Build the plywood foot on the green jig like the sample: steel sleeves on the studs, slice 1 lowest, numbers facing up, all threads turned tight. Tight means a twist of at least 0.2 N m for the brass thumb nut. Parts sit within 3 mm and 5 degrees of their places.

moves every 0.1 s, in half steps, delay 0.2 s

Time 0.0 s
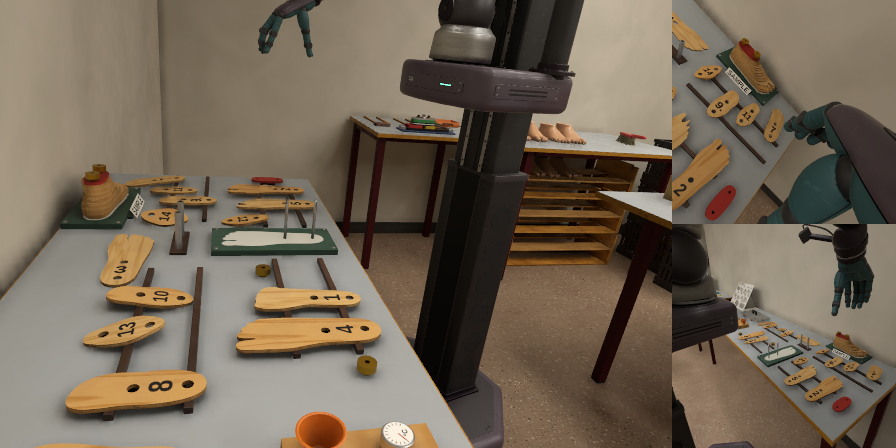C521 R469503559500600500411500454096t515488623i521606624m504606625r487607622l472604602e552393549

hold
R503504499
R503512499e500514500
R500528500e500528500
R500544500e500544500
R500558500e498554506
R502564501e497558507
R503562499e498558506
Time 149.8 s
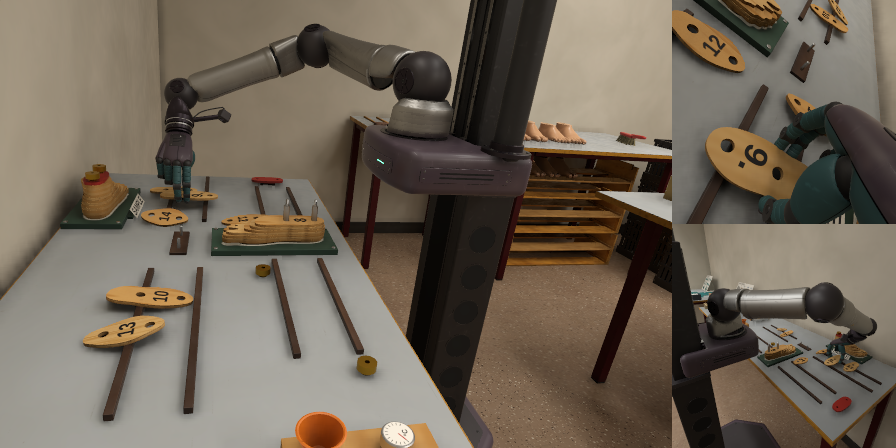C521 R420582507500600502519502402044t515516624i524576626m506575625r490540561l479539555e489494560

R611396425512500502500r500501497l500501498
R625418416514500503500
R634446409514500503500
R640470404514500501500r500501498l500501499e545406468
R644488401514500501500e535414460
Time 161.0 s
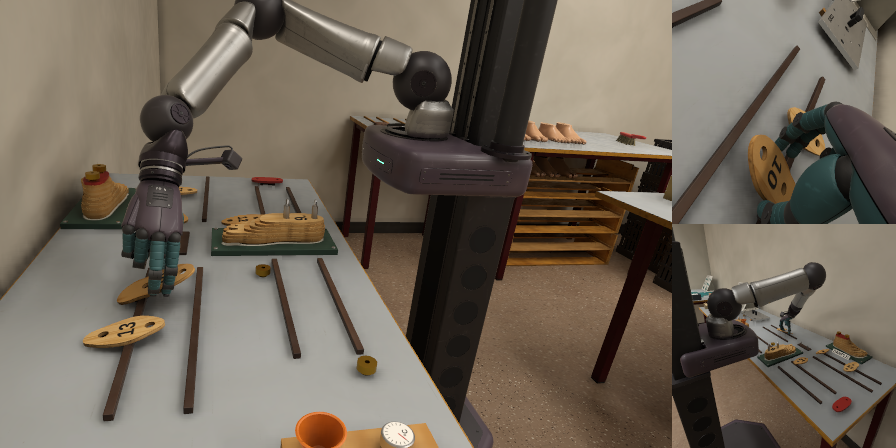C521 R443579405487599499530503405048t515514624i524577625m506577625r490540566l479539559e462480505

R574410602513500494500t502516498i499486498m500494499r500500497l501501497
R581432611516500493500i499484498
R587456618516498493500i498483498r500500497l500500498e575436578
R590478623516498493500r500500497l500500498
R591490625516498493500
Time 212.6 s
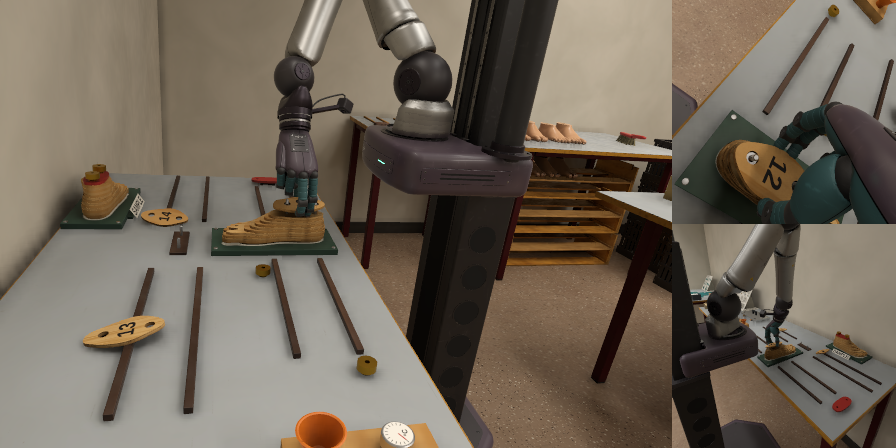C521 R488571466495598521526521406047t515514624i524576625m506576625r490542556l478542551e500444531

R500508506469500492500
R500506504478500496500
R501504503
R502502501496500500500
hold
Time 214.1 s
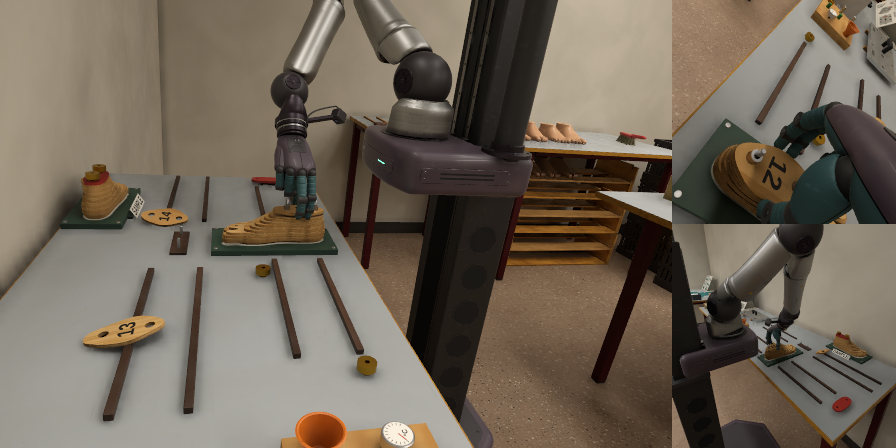C521 R488573467499600500527500404052t515511624i524579626m506579625r490542556l478542551e501459550

Rt500499500m500504500r500498506
Ri500501500r500499504l501499506
Rr500500503
Rt500501500r500500502l500500503
Rr500500502l500500502
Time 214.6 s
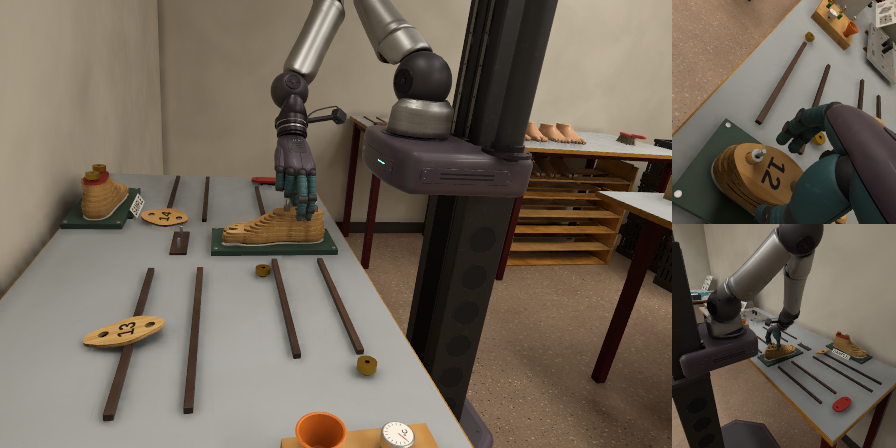C521 R488573467499600500527500404061t515509624i524585625m506585625r490540562l478540557e501459550

Rr500500502
Rr500500502
Rr500500502
Rl501499501
hold
hold
hold
R503500499
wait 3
R502472501
R500442500
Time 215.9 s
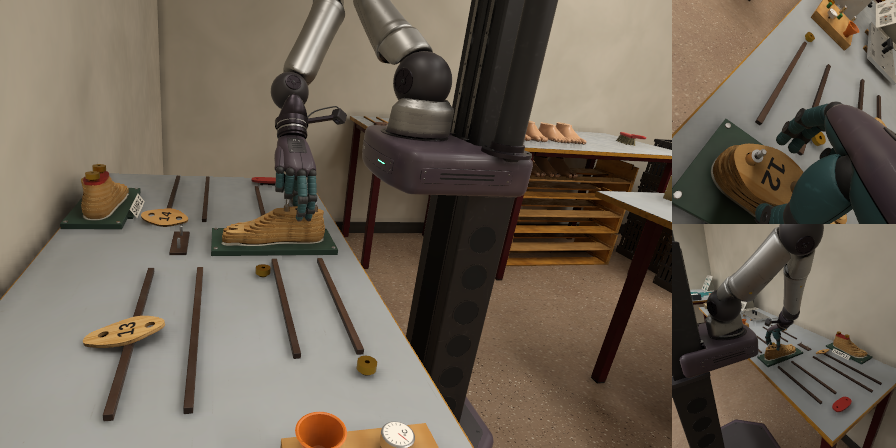C521 R488574467499600500527500404061t515509624i524584625m506585625r490540566l479539560e501459550

R502416501
R503410499
R504432500
hold
hold
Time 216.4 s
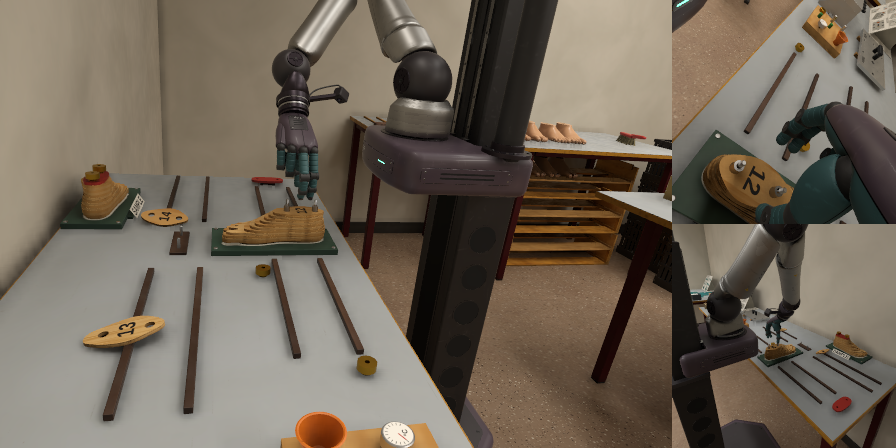C521 R488560467499600500526500404060t515509624i524584625m506585625r490540566l479539560e512451550

R500496500
hold
hold
hold
hold
Rt500498501i499503501m500494498
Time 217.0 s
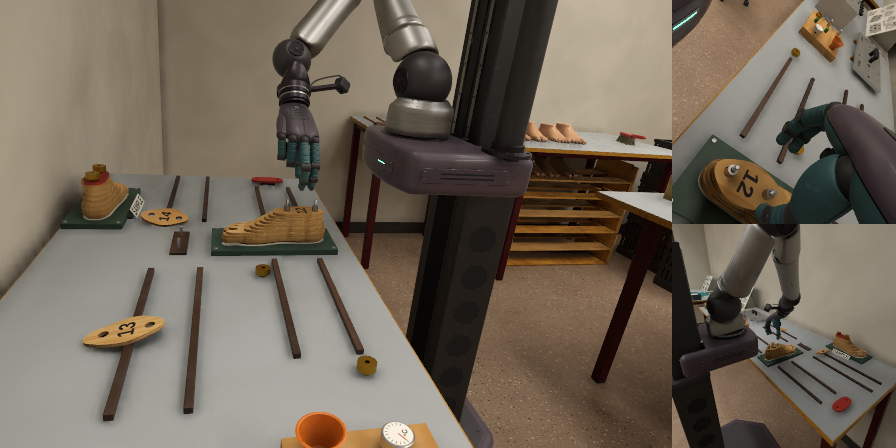C521 R488558467499600500527500404060t515509624i524584625m506585625r490540566l479539560e514451550

Rt499492501i496510501m499478489
Rt500484500i494516500m499466472
Rt500482498i494516498m500467457
Ri495511497
Ri497505498m501493481
Rt500497499m500498493
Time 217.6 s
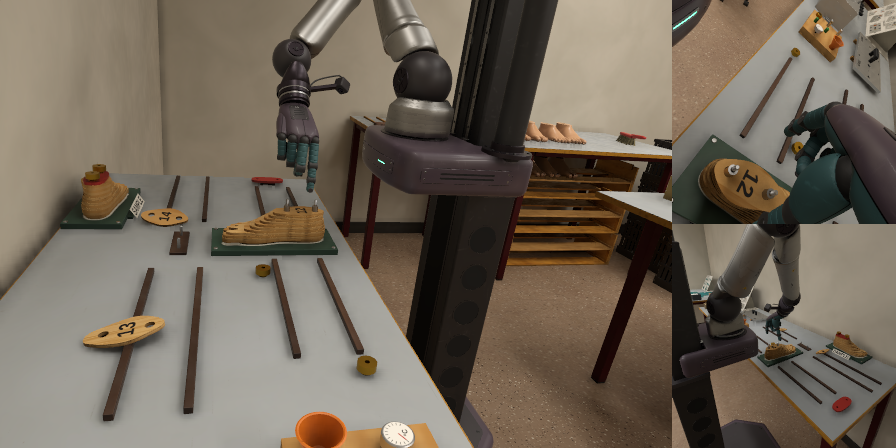C521 R488558467499600500526500404069t515490624i517604624m506545584r490540566l479539560e514451550

Rm500500494
hold
hold
hold
hold
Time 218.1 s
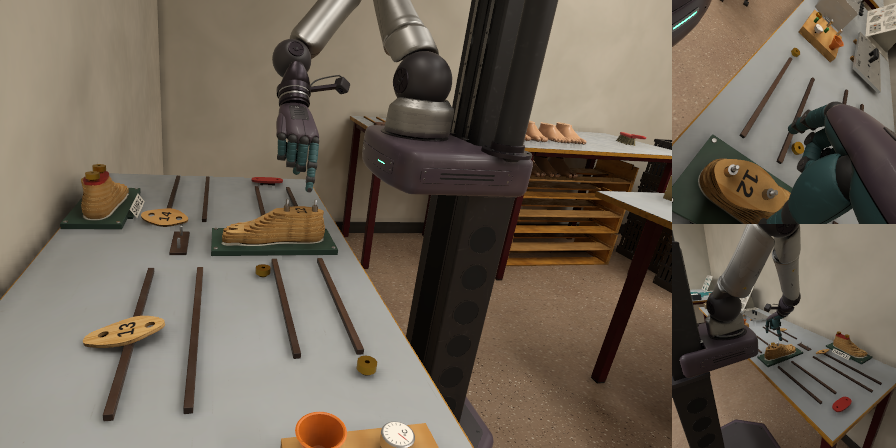C521 R488558467499600500527500404072t515488623i515606624m506544574r490540566l479539560e514451550

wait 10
R485500473500510500500t500509502i499492502
R468500440502520501500t500516501i499482497
R448502402504536501500t500516499
R436504378506550500500t500511495i500487490
R429504367506560500500t500510489i501488485
R430504365508566501500t501511484i501494491e442446325
R433502375506564500500t500505491i501497493e464452323
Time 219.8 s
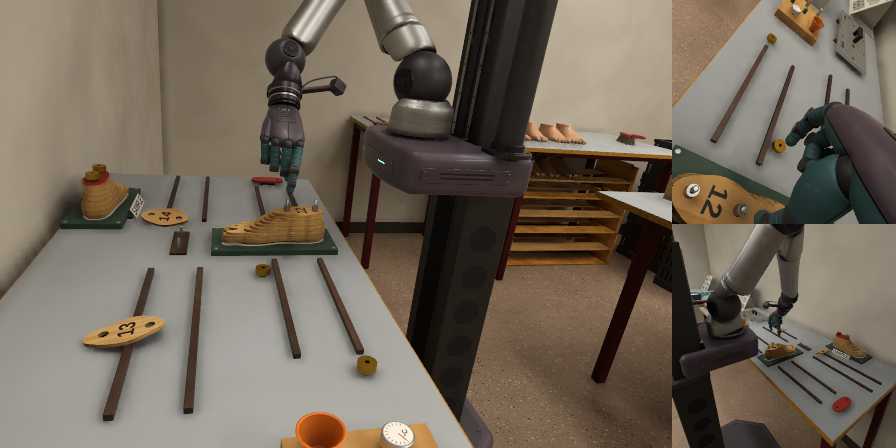C521 R480559452500600503507503400043t515506621i515584618m506544574r490540566l479539560e501445532

R439500386506560502500t500505492i500499497e486456327
R446498397504558501500t499501500i500498499l500500499e505462332
R450498403504556500500t500502497i500499499l500500499e520470334
R450498408504554500500t500502500i500496499e530478334
R450498408504554500500t501500499i500501500l500500501e540488337
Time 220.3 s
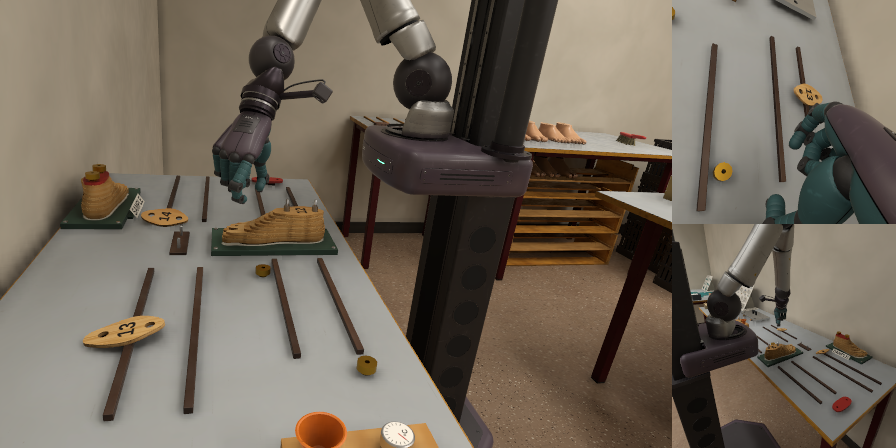C521 R467560429503600508465508407030t515516608i516577608m506544574r490540566l479539559e496437498

R448500407504554500500t500500499i500501500l500500501e545498341
R444502401505556498500i500501500e545514341
R440504395503560497500e545528341
R437518387504564495500e539548335
R433538380504568495500e531574327
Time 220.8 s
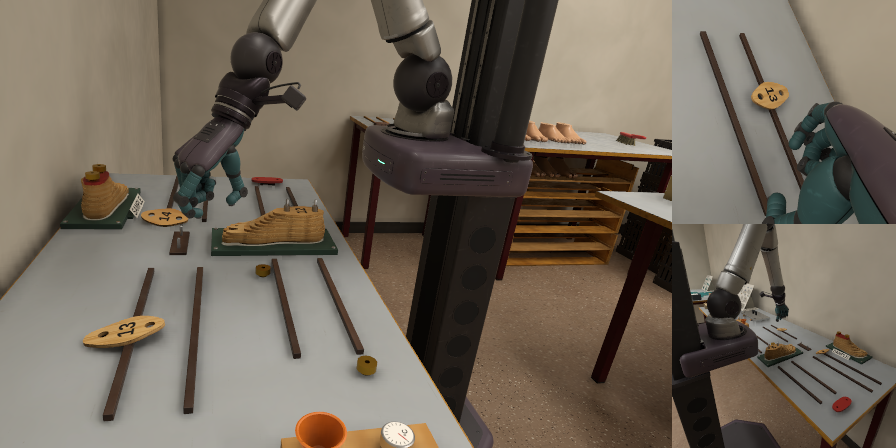C521 R457561410509599509433513426029t516516607i516577607m506544574r490540566l479539560e503437467

R435564380504568495500e518600331
R440588389504564495500
R451594410503550497500
R462590432503534499500
R476568456502520501500
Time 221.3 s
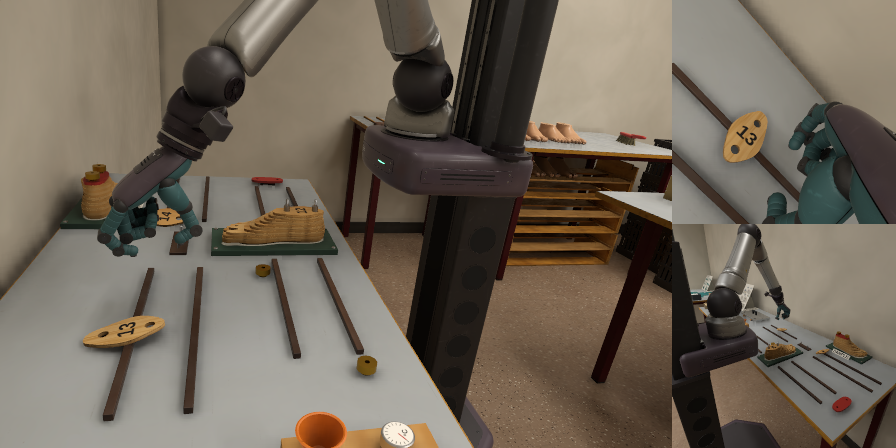C521 R444571386517598506409518463029t516517607i516577607m506544574r490540566l479539560e506455436

R489540479
hold
hold
hold
hold
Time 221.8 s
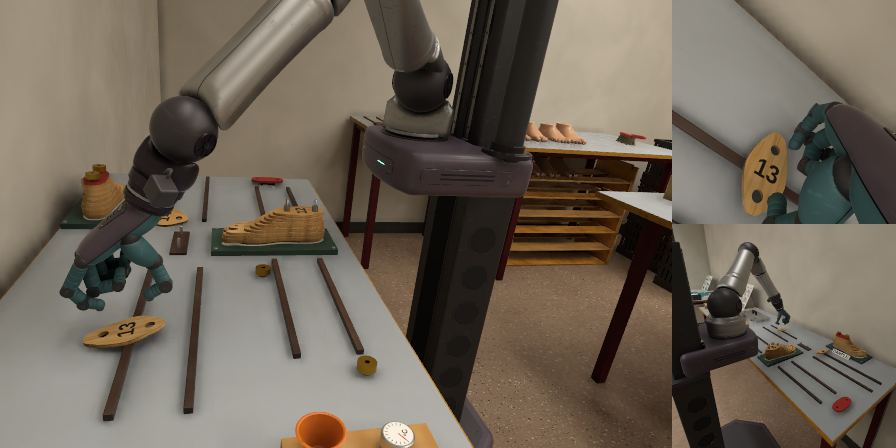C521 R440582379518598505405518474029t516517607i516577607m506544574r490540566l479539560e505465428

hold
hold
hold
R500498504
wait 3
R501500503
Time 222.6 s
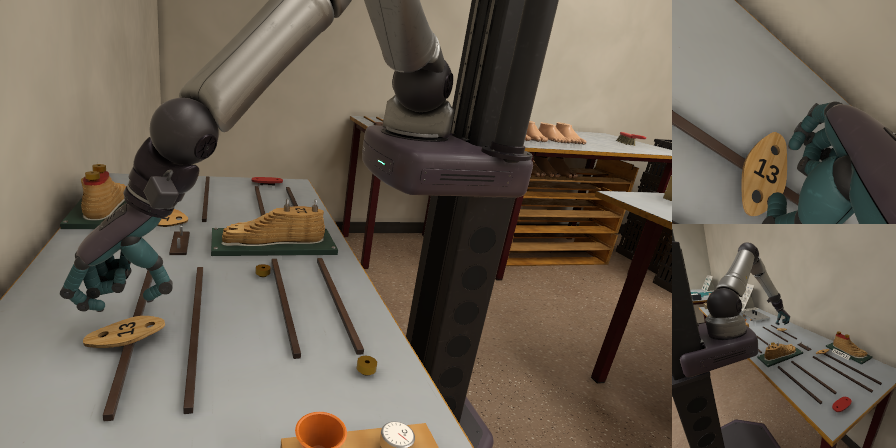C521 R440582379518598505405518474029t516517607i516577607m506544574r490540566l479539560e505465428

R502512501
R500526500498500499500
R500540500
R499548502498498499500
R503546503
R503536503
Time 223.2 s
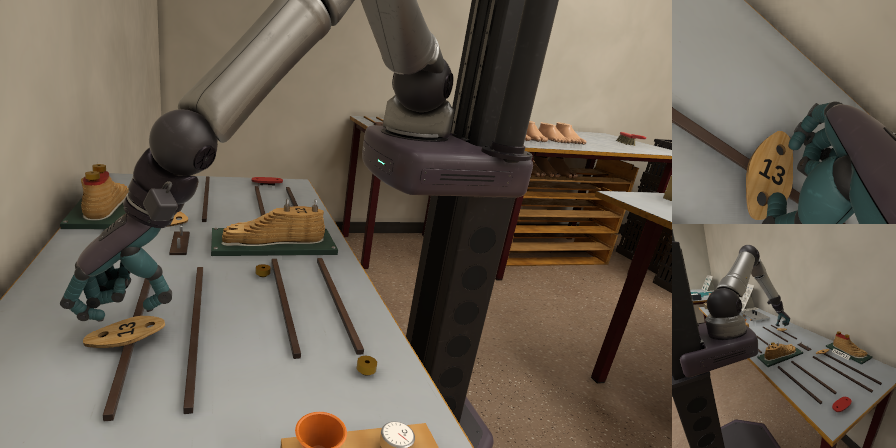C521 R439587379518598504405519474029t516517607i516577607m506544574r490540566l479539560e504469427

R505522504
R503510503
Ri500501501
Rt501505500i500496501
hold
Ri500496501
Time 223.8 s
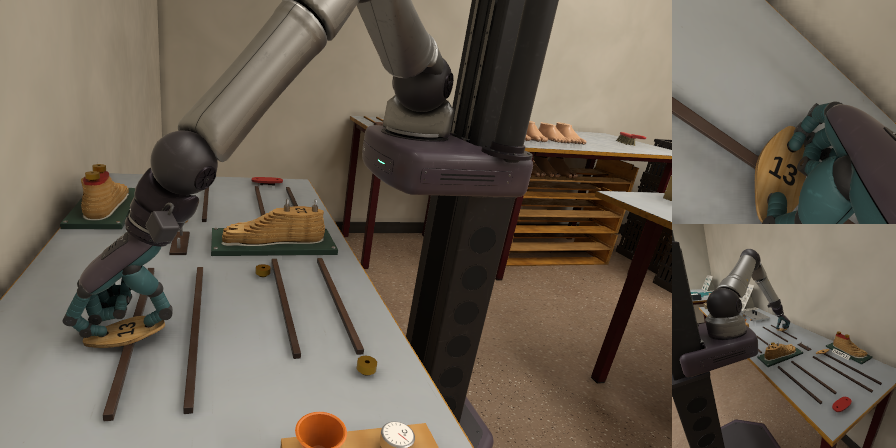C521 R439592379518598504405518473028t515517607i516576607m506544574r490540566l479539560e503472426

Rt500499500i500500501
Rt501503499i501496499m500500499l500500499
Rt501508498i501492497m500500497r500500497l501500497
Rt501511498i502490497
R503504503m500500497r500500497
R504502501t501511497i502489497m500500497r500500497l501501497
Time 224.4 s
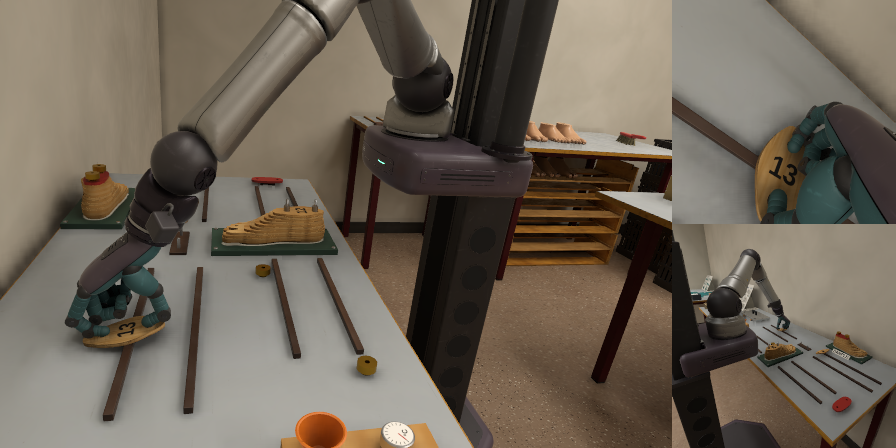C521 R439592379518598504405518473024t516519606i517573607m506544572r490540563l479539558e503472426

R503500503m500500497
R503498503m500500497r500500497
R503496503m500500497r500501497l500500498
R503494503
R503490503i501489496m500500497r500501497l500500498
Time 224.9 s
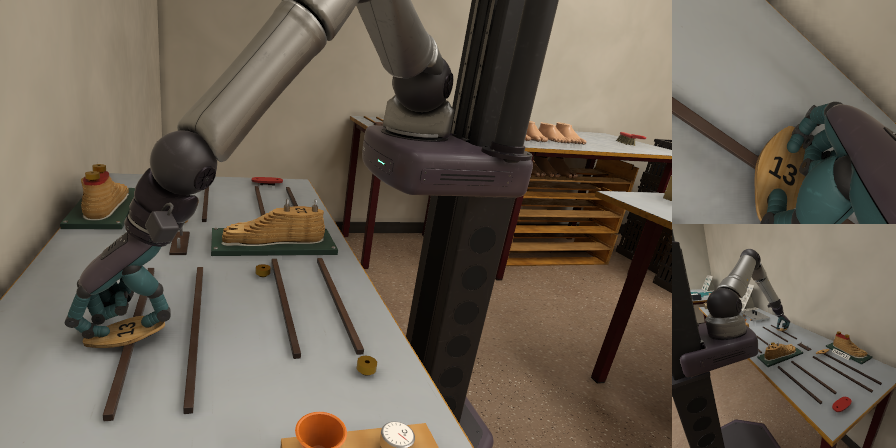C521 R439591379518598504405519473024t516520607i517573607m506544567r490540560l479540554e503471426

R502486501
R502482501m500500497r500501498l500501498
R501476503
R501472503
R501472503m500501499r499502499l500501499
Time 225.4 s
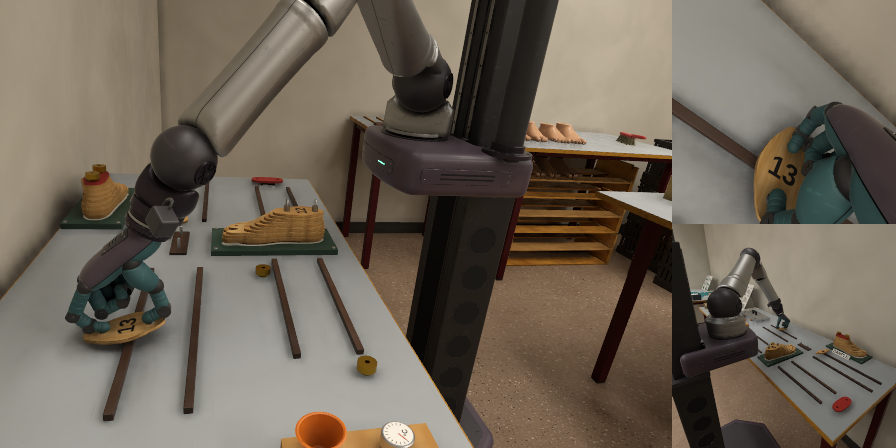C521 R440589379518598504405519473024t517519607i517573608m506544563r490541556l479541551e504470427

R501478503
hold
hold
hold
hold
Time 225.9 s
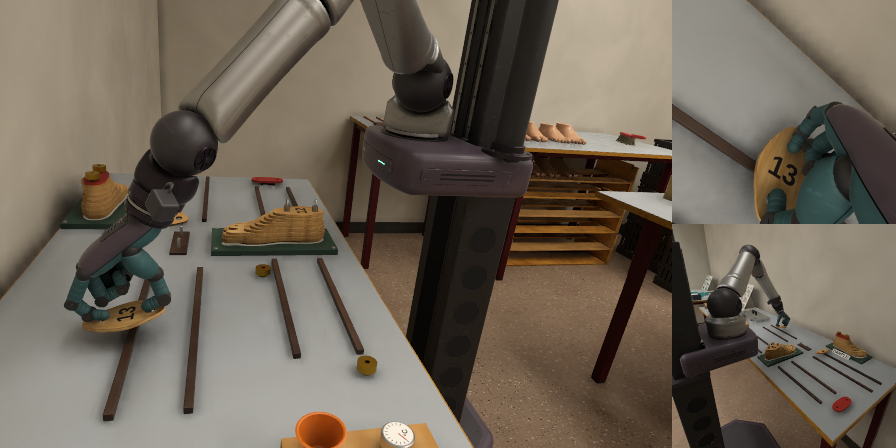C521 R440586379518598504405519473024t517519607i517573608m506545562r490543556l478542551e504467428

R507476509499500502500
R514460520496500505500
R533464543490502513500
R546488563486502520500
R551522567485502522500
R543546560488502521500
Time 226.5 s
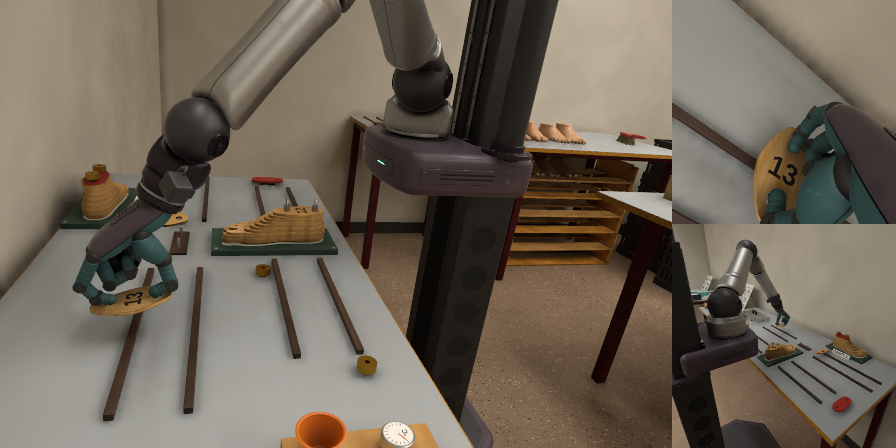C521 R443581384513599500404512473024t517519607i517573608m506545562r490543556l478542551e511461428

R527554541
R514548525495500509500t499509497i501492497
R506532511t500503499i501497499
Rt500499500i500501500
R503506503500500500500t499497500i500503500
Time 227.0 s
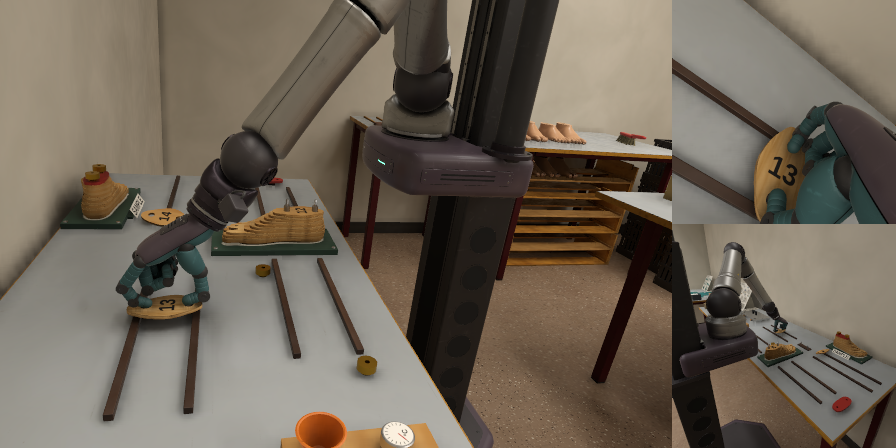C521 R448591391503600494404501473024t516520607i517573608m506545562r490543556l478542551e521466421

Rt498496501i499504500
Rt500497500m500499503r500498502l500499502
R501494503t501499500m500498507r500499504l500499503
R502480501t500500499r500499503
R502460501502500501500t500501500m500500505r500500502
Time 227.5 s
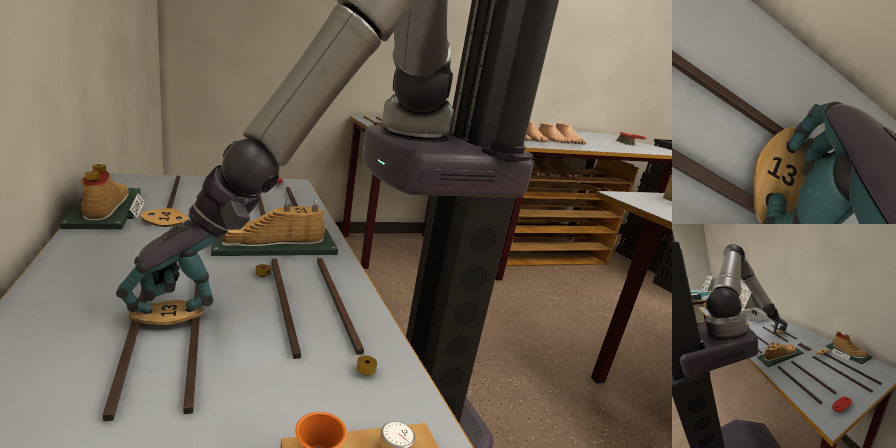C521 R448591392503600494404502473029t516516607i516577608m506544565r490541557l478541552e521467420

R502436501507500505500m500500504r500500502l500500502
R502422501510500506500m500500504l501498503
R502438501510500506500r500497504l501498504
R502462501m500500502r500498504
Rl500501503
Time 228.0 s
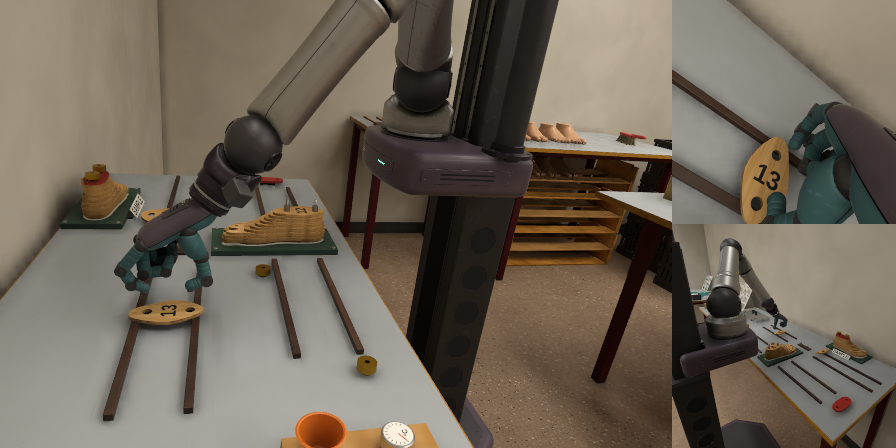C521 R448580391501600499404500473028t516517607i516577608m506543573r490541561l478539556e526460423

R502494501r500500502l501500502
hold
Rr500501501
Rt500499501i500501502m500500501r500501501
Rt501495508i500507510m500501512
Rt502486515i502518516m499514535
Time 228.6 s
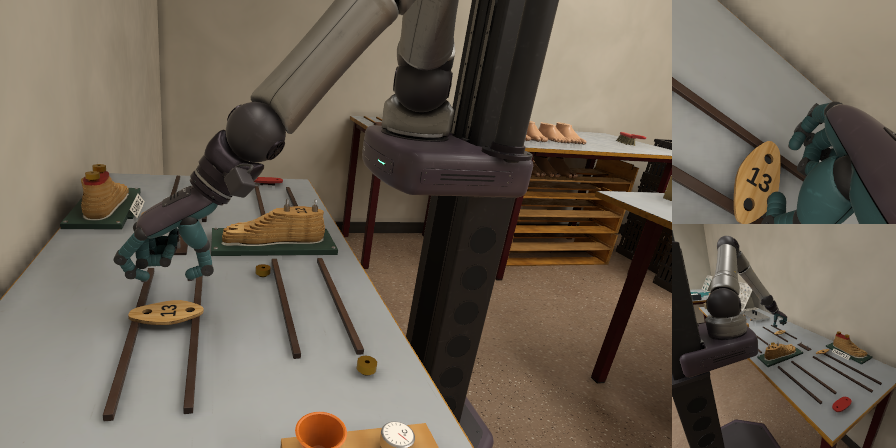C521 R449579391500600500404500473028t516517607i516577608m506543574r490540565l479539559e527460424

Rt499477515i505524514m499544548
Rt499477508i507519506m500558537
Rt499486502i506507501m501547517
Rt499493499i504503499m501527502
hold
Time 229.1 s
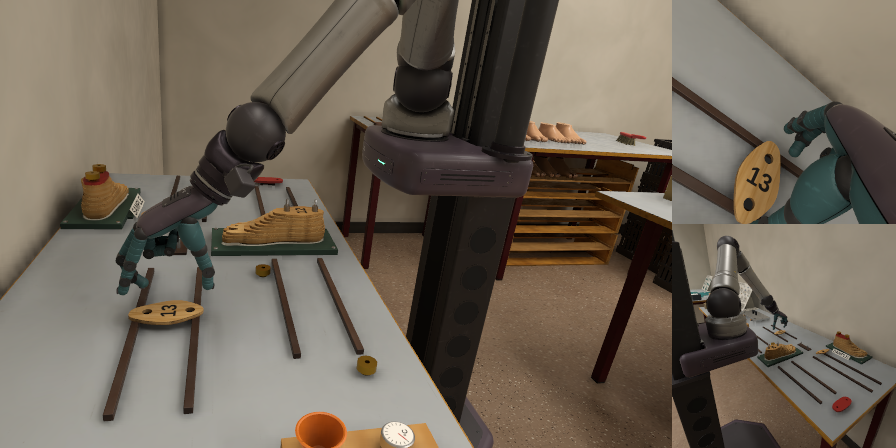C521 R449579391500600500404500473094t516490624i522602625m505596626r490540566l479539559e527460424

hold
Ri500504499
R501498503500490500500t500511501i500489500m500488500
R501500503500470500500
R501500503500446500500t500514501i500488500m500489500
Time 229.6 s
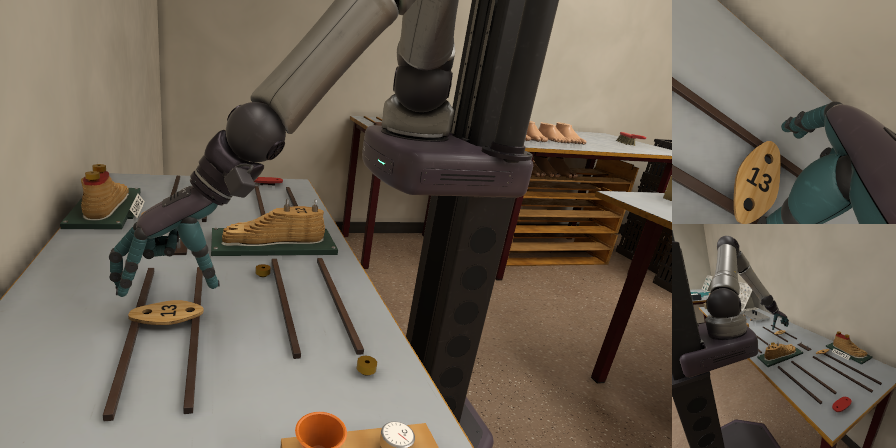C521 R449579391500600500404500472096t515490624i524602625m506604626r490540566l479539559e527459424

R500500504500424500500t500505500i500497500m500495500
R501498503498414499500t500506500i500496500m500495500
R502494501498416499500m501495500e348474625
R503494499496422499500t500501500i500501500m501500500
R503494499498430499500t500507500i500498500m500497499
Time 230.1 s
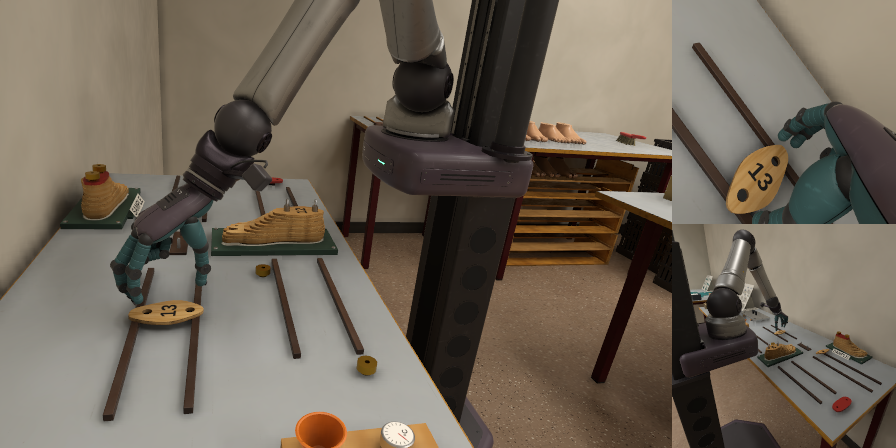C521 R449580392501600501426501432070t515504624i524589625m506591626r490540566l479539559e505453440

R502494501498438499500t500501500i500500499m500500499
R500494500497444501500t500507500i500496500m500496500r500500499
R497492501497448501500t500498500i500501500m500499500r500500501
R496492500496446500500i500500501e367628688
R496490500496438500500i500501500r500500501e381666683
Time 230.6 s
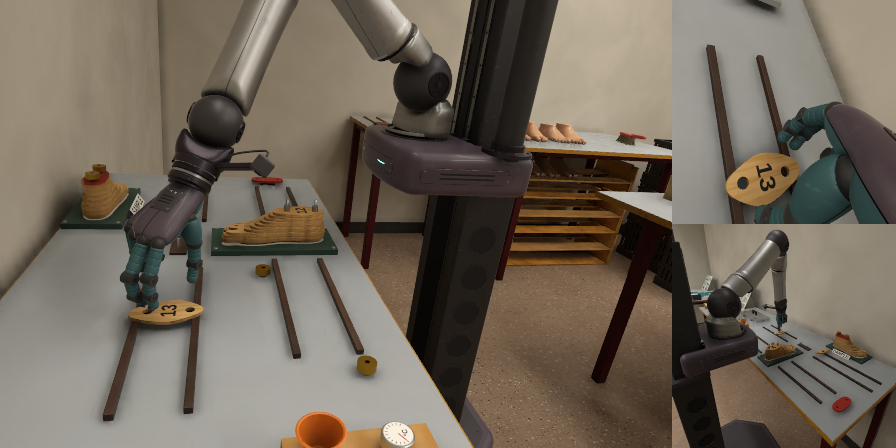C521 R450580392501600502462502407063t515509624i524587625m506588625r490540565l479539559e476459470

R496488500496430500500
R497488501496420499500
R499490502496412499500
R501494503496414499500
R505496504496426499500
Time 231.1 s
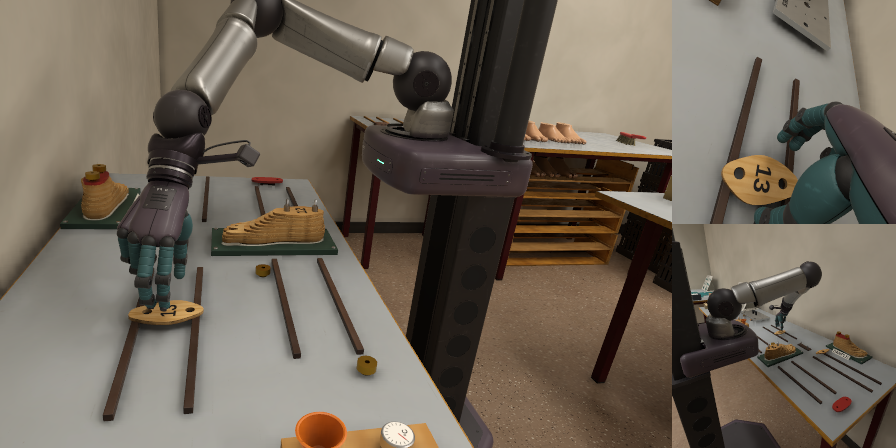C521 R449579391500600501509501400067t515506624i524588625m506588625r490540566l479539559e458492498

R505498504498448499500
hold
hold
hold
R502498501500498500500
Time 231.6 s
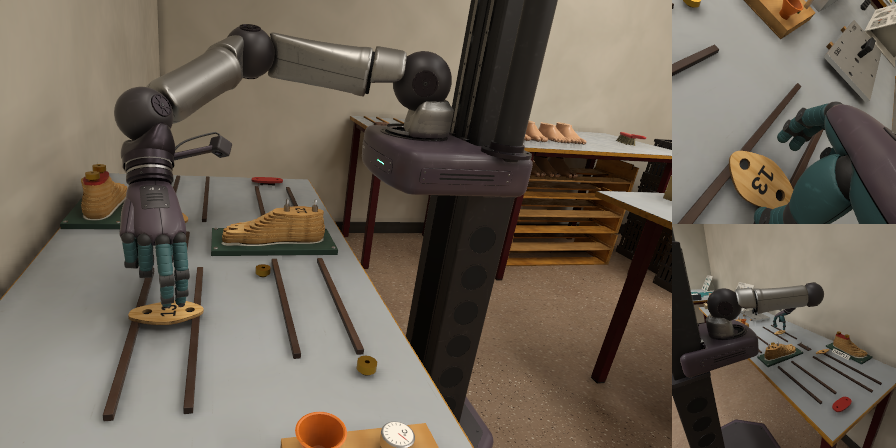C521 R449579392500600500542500409067t515506624i524588625m506588625r490540566l479539559e456505498

hold
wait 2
R501512503
R501526503499498502500e499520497
R499542502501498503500e498530493
R499546502t500505500i500495500m500495500
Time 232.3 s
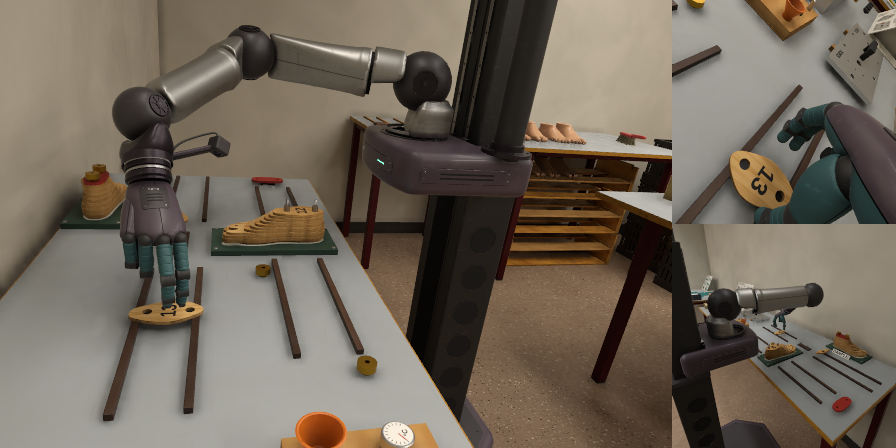C521 R449580392500600500543500410067t515506624i524588625m506588625r490540566l479539559e456506497

R499544502502498501500
R501536503i500495500m500495500
R501522503t500504500i500495500m500495500
R501510503t500504500i500495500m500495500
Rt500504500i500495500m500495500
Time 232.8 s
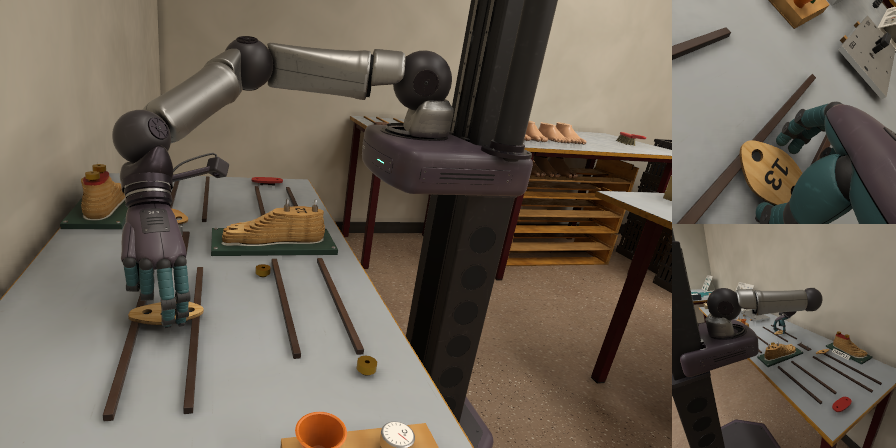C521 R449588392500600501545501411057t515510624i524583625m506583625r490540566l479539559e456511496

Rt500504500i500495500m500495500
Rt500502500i500499500m500499500
Rt500509499i500497499m500497499r500500498l500501499
Rt501516498i499494499m500495499r500500497l500500497
Rt501518497i499492499m500493498l501500497
R502484505t501518497i499490499m500491498r500500497l501500497
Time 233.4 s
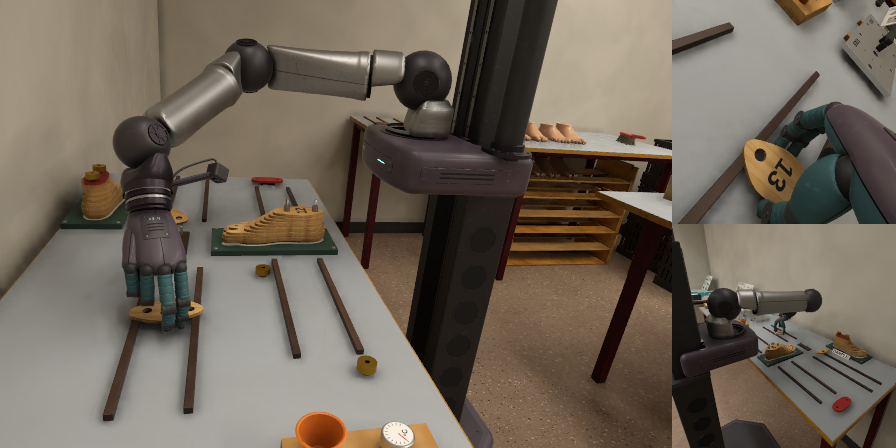C521 R449589392500600501545501411049t515514624i524578625m506578625r490540565l479539558e456512496

R506456511r500500497l501501497
R515426527502500501500
R528400550504500501500r500500497l500500498e509428555
R541388572506500500500l500500498e516416570
R551384591510500502500r500501497l500500498e525408585
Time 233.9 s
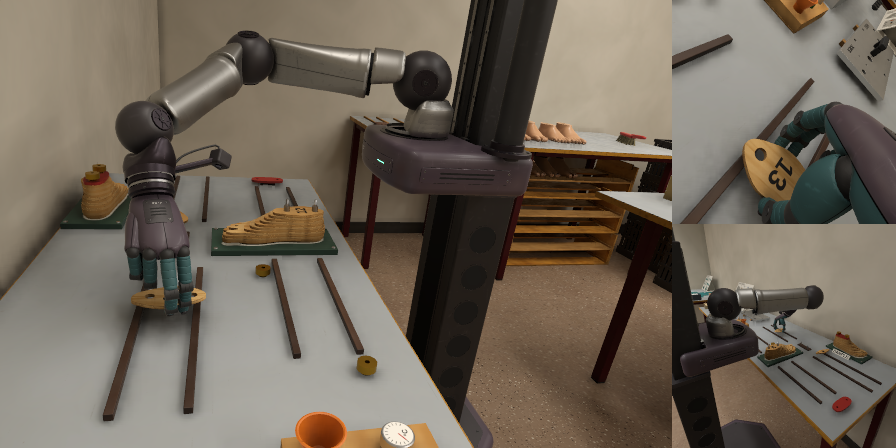C521 R450580395499600502545502411048t515515624i524578625m506578625r490540561l479540554e456505500

R558394604512500502500
R566414618512500502500
R572440629514500501500r500501498l500501499
R577466637514500501500
R580484643514500501500e567446608
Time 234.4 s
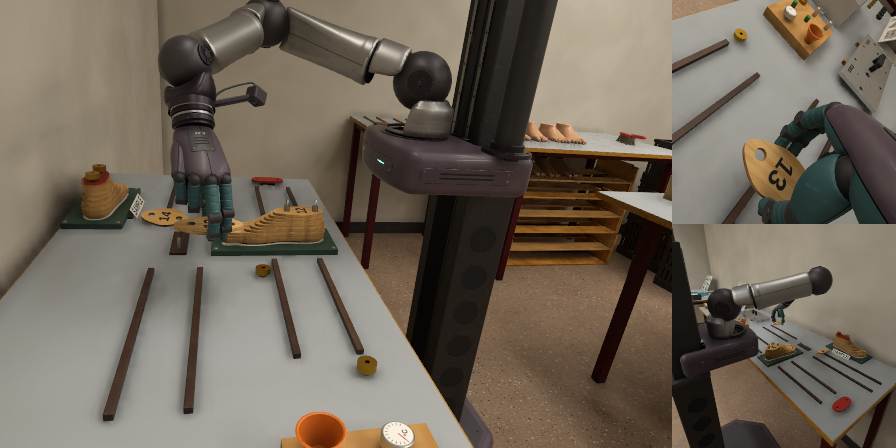C521 R461561416497600509544509411048t515515624i524578625m506578625r490541558l479540552e463486519

R581494645514500501500r499501499l500501499e575456611
R581498645514500501500e583462612
R581500645514500501500
R580504641513500501500
R578510636511500500500
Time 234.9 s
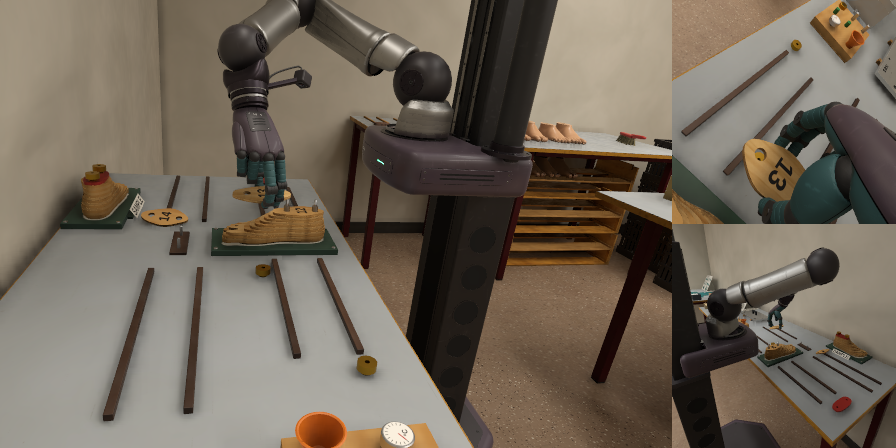C521 R477558445495598518544518412048t515515624i524578625m506578625r490542556l478541551e479476541

R566522616508500501500
R550538586506500500500e565502560
R533540554
R518530526
hold
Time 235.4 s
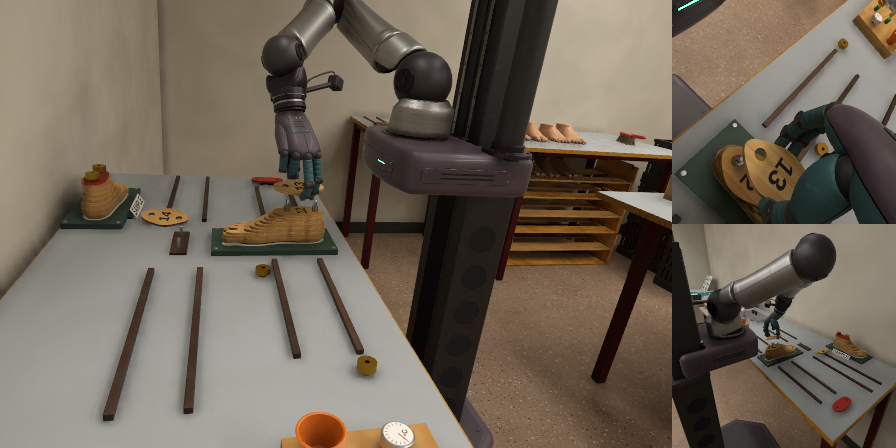C521 R489563466495597523544523413048t515515624i524578625m506578625r490542556l478541551e495474556

hold
hold
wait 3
Rt502518497r500501500
R501500498
hold
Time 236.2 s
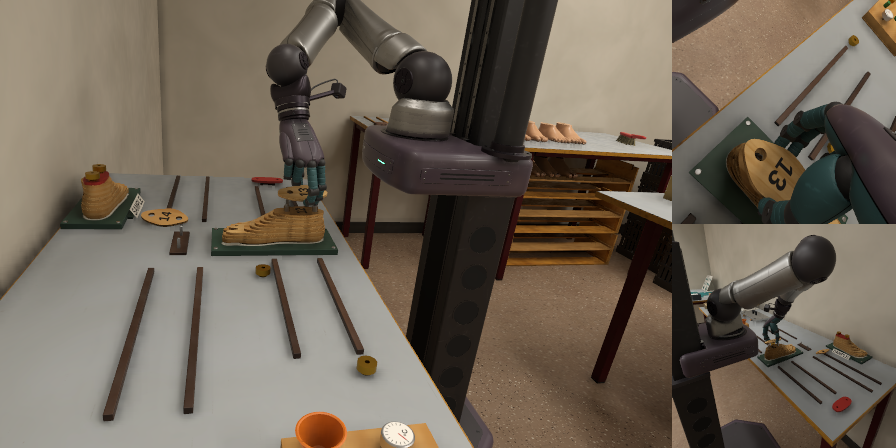C521 R490565468495597524544523413048t515515624i524578625m506578625r490542556l478541551e495474557

hold
hold
R498508495
R497516492
R497522492
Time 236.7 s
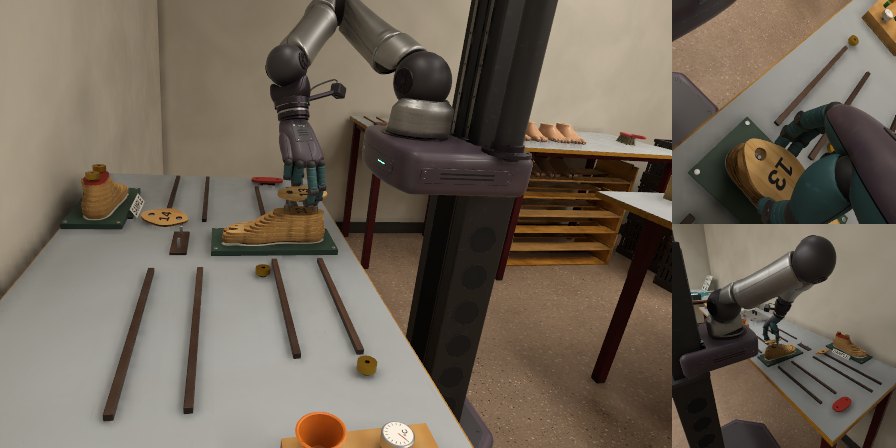C521 R490566467495597524544523413048t516515624i524578625m506578625r490543556l478541551e495475556

R498526495
R501522498
R502518501
R502514501
R502510501
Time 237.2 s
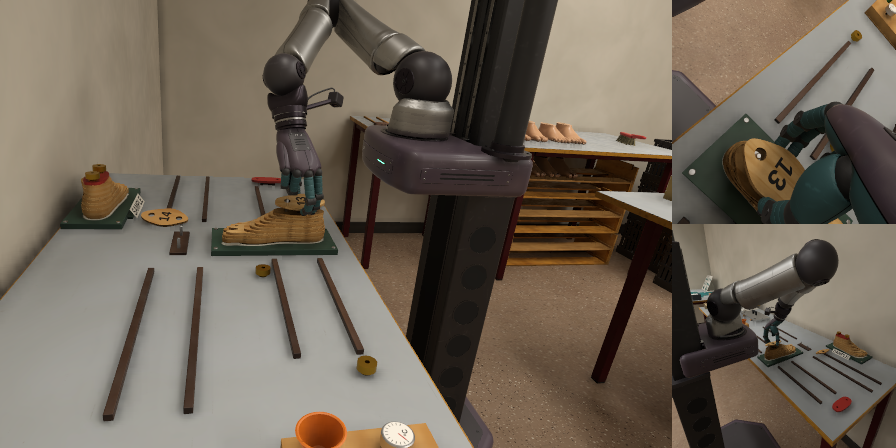C521 R489570466495597524544523413048t516515624i524578625m506578625r490543556l478541551e492476555

R501506503
hold
R500502506496500499500
R500502506490500498500
R499502508483500495500
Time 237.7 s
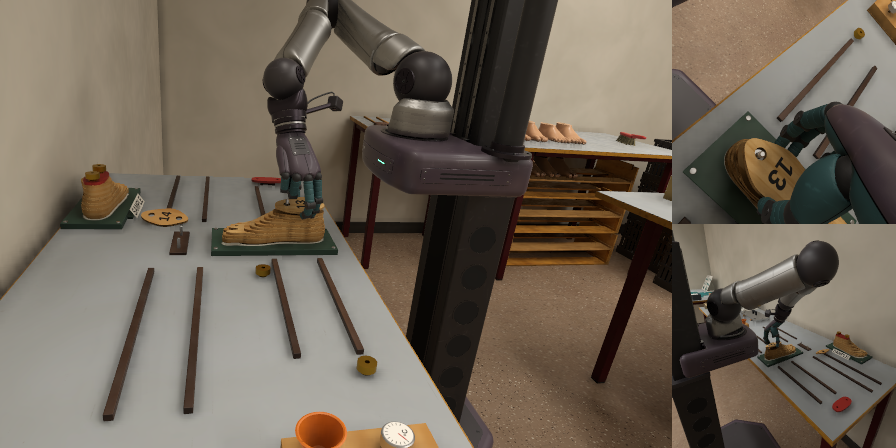C521 R489572467495597523544523413048t516515624i524578625m506578625r490543556l478541551e491477555

R499502508474500494500
R500504506469500492500e550576565
R500506504470500495500
R501506503478500496500
hold
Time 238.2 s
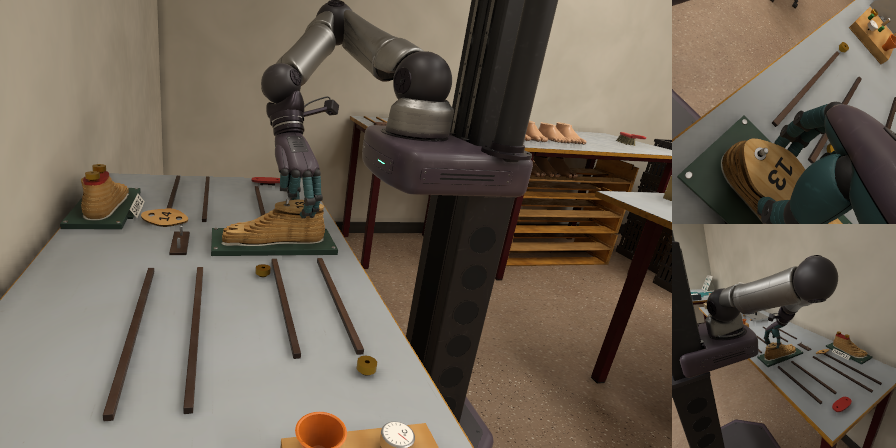C521 R489572467499600507545507411048t516515624i524578625m506578625r490543556l478541551e499488565

hold
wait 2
Rt500513498i499492499m500493498
Rt500504500i500497500m500498500
Rt500499500i500501500m500501500
Rt500497500i500504500m500503500
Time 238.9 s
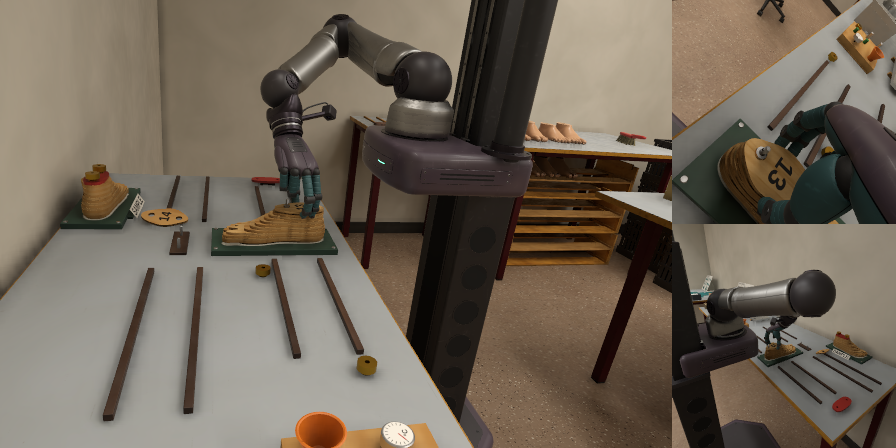C521 R489573467500600502545502411048t516514624i524578625m506578625r490543556l478541551e501492567

Rt500496500i500506500m500505500
Rt500494500i500506500m500507500r500499502l500499504
Rt500496500m500505500r500498506l500499503
Rm500502500r500499504l501498506
Rr500499503l500500503
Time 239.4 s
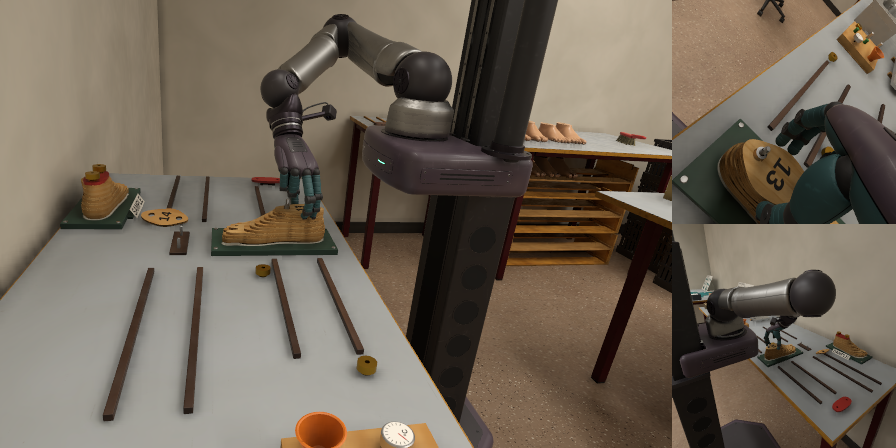C521 R489573467500600502545502411061t516509624i524585625m506585625r490542557l478541552e501492567

Rr500500502l500500503
Rt499500500l500500502
Rr500500502
Rr500500502
Rr500500502l501500501
Rr500500502
R502486501
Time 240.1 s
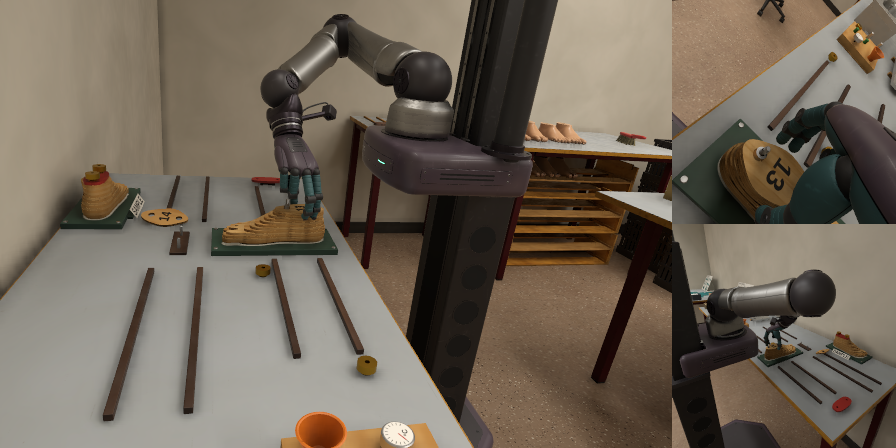C521 R489573467500600502545502411063t515508624i524585625m506585625r490541564l478540558e501492567

R502460501l500499501e515490506
R502434501r500499501
R503414499
R503422499
R503448499
